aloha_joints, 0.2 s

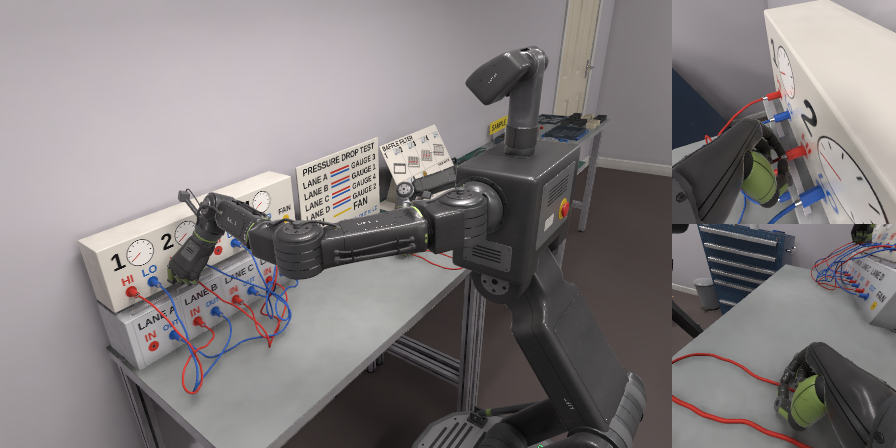R joints 65 43 -88 79 122 -70 -55, 400 -154 -2, -45 3 -89, 6 100 0, 0, tips 18 38 107, 19 52 108, 7 44 70, -10 40 62, -21 39 56. L joints 88 60 -87 69 60 -73 117, 617 515 172, 47 -22 -85, 1 -97 26, 0, tips 17 -40 104, 19 -55 108, 7 -45 62, -10 -43 56, -22 -42 51. Torso joints 426. Base. Camera -333 972 738, 62 -66 -42, -74 -66 -6
[1.530, 1.039, -1.514, 1.206, 1.041, -1.279, 2.042, 0.00, 0.017, -0.040, 0.104, 0.019, -0.055, 0.108, 0.007, -0.045, 0.062, -0.010, -0.043, 0.056, -0.022, -0.042, 0.051, 1.133, 0.753, -1.528, 1.382, 2.121, -1.222, -0.964, 0.00, 0.018, 0.038, 0.107, 0.019, 0.052, 0.108, 0.007, 0.044, 0.070, -0.010, 0.040, 0.062, -0.021, 0.039, 0.056, 0.426, 0.000, 0.000, 0.000]

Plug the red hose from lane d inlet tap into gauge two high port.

[1.530, 1.044, -1.514, 1.214, 1.039, -1.281, 2.045, 0.00, 0.019, -0.050, 0.099, 0.022, -0.043, 0.100, 0.007, -0.045, 0.062, -0.010, -0.043, 0.055, -0.022, -0.042, 0.051, 1.141, 0.759, -1.523, 1.397, 2.121, -1.226, -0.951, 0.00, 0.019, 0.050, 0.100, 0.021, 0.041, 0.101, 0.007, 0.044, 0.067, -0.010, 0.040, 0.059, -0.020, 0.040, 0.054, 0.426, 0.000, 0.000, 0.000]
